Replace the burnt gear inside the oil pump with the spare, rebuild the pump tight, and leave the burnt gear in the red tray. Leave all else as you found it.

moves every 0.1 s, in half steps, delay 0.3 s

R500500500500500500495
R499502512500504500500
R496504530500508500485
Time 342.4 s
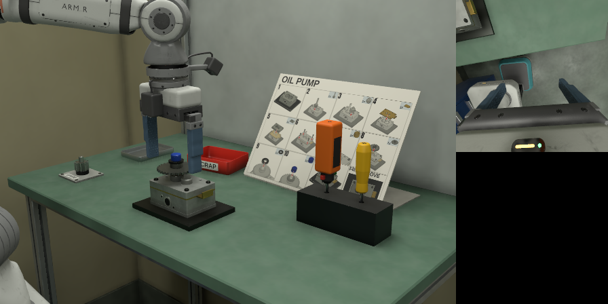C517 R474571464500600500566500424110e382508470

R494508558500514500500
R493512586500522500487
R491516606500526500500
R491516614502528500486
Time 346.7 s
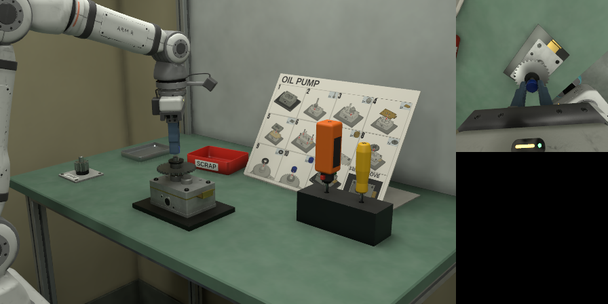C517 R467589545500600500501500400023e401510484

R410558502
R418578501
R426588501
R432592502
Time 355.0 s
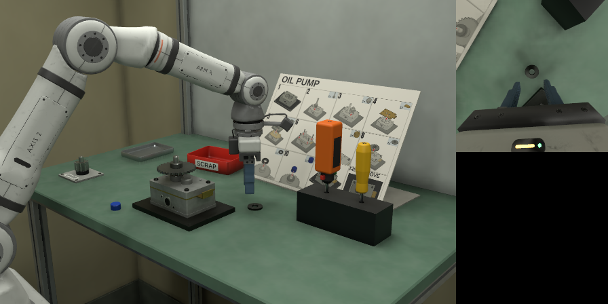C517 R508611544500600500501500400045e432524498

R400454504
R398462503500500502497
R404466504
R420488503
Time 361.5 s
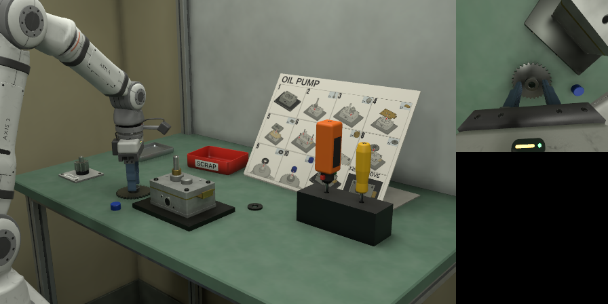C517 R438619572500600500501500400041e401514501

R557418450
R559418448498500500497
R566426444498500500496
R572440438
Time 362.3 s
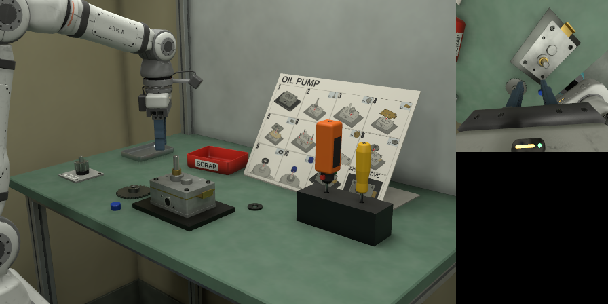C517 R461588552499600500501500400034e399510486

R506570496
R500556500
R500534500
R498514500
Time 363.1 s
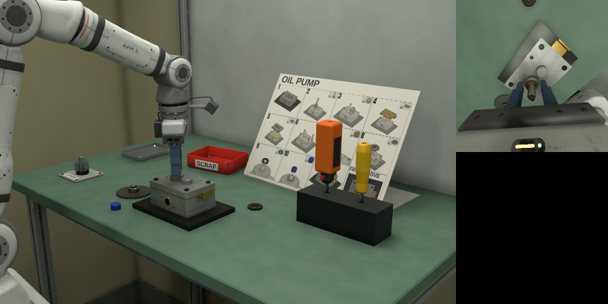C517 R468603545500600500501500400034e404511487

hold
hold
hold
hold
hold
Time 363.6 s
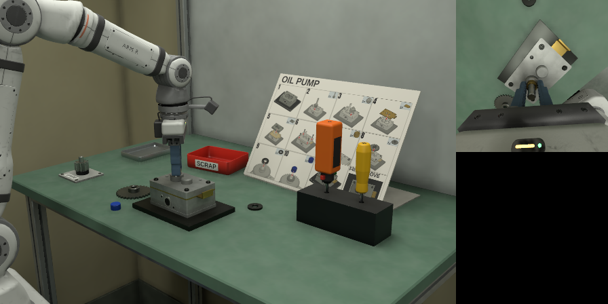C517 R468603545500600500501500400021e404511487

hold
R500486498
R500468498
R500448500
R500436502
R501436514
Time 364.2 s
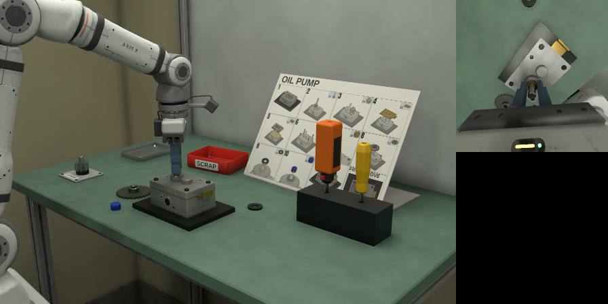C517 R468601545500600500501500400020e403511487

R500450532
R500482562
R503512582
R502542592
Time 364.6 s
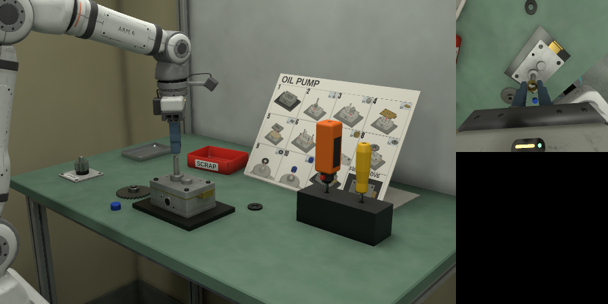C517 R468589547500600500501500400020e401510485

R502562588
R501576580
R501584574
R502590566
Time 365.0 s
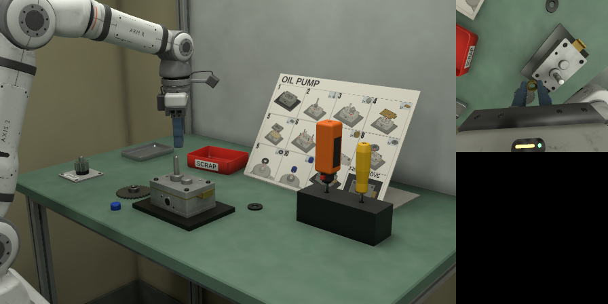C517 R468593564500600499501499400020e407513494

R502592558
R501584540
R500570524
R499548510
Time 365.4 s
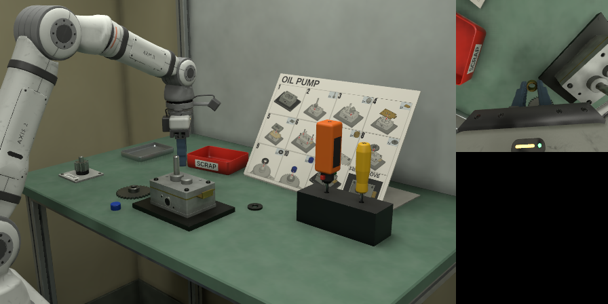C517 R469610578500600499501499400020e414520508

R500530502
R500514498
hold
hold
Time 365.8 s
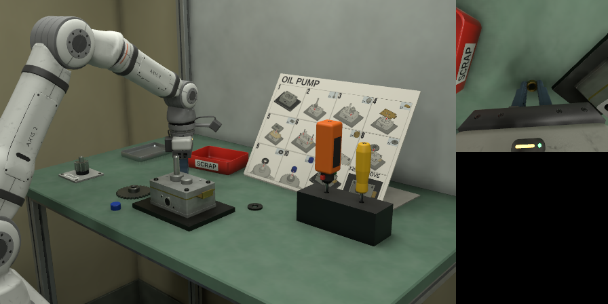C517 R469623583500600500501500400020e418525516

R500500500
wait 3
R500500500500500500514
hold
hold
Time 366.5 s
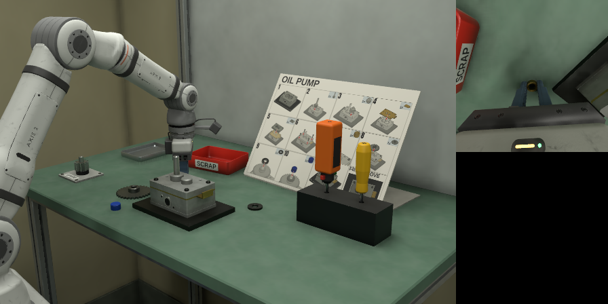C517 R469624583500600500501500400020e419525516

hold
hold
hold
R500496500
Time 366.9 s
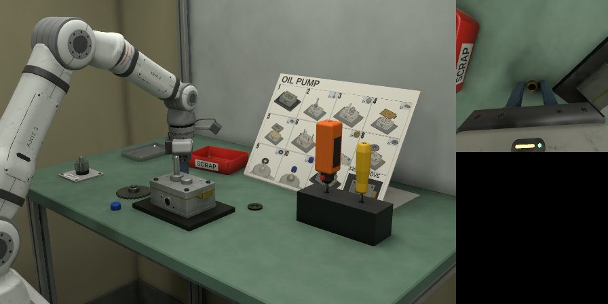C517 R469624583500600500501500400034e419525516

R500486500e500486500
R500468500e500468500
R500452500e500454498
R500446500e498452498
R500448500e498454498
R500452498e498456498
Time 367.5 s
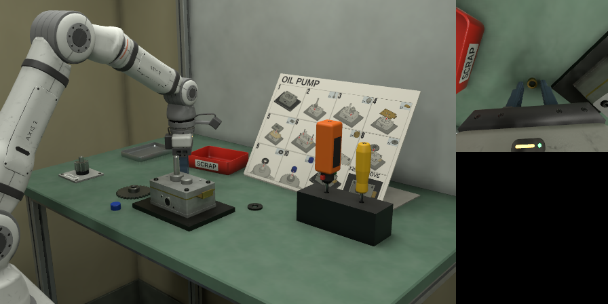C517 R469620583500600500501500400034e419522516

R500460498e500458500
R500472500e502460504
hold
hold
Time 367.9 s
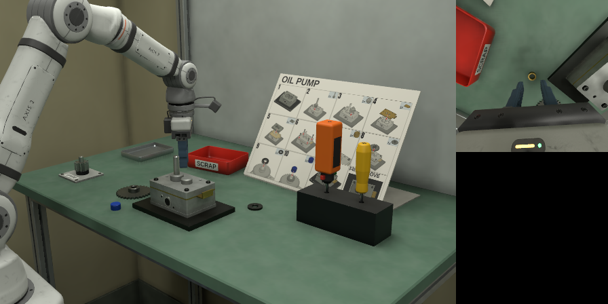C517 R469609583500600500501500400034e418513515

hold
R500496500
hold
R502496496
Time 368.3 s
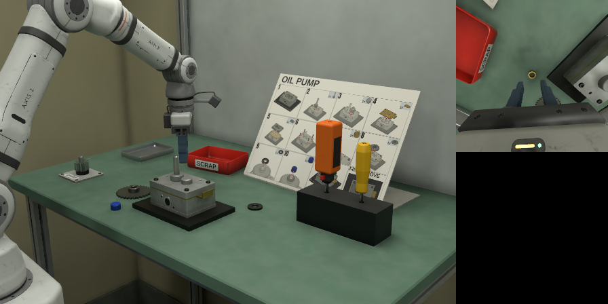C517 R469607583500600500501500400034e419508516

R515492489500504498500
R531484478500510496506
R552474463501516492500
R567466450499520490511
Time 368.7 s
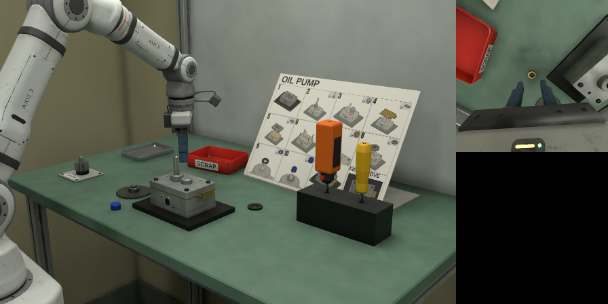C517 R470606583500600500501500400034e419508516

R578462443499524490500
R582460441499526490506
R584458441497526488500
R582458439497524488505
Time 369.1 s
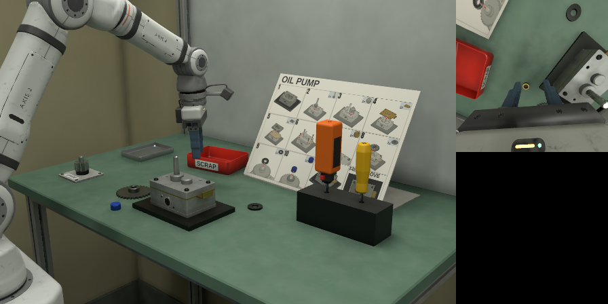C517 R481601575506600500489500401045e420506512

R582460439497524488500
R584460437495526488505
R584458439495526490500
R582460439495526490505
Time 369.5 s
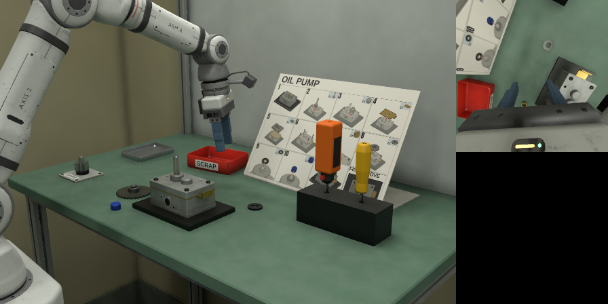C517 R498592562513599496471500404056e424505506

R582460439495524490500
R582460439495524490505
R582458439493526490500
R580460439493524490505
